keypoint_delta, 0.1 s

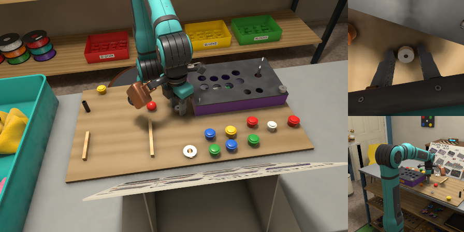R -20 583 545, 0 100 0, 61 0 -79, 37. Camera 610, -4 75 66, 100 6 0

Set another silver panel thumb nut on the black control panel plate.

R500500500516500480484500521
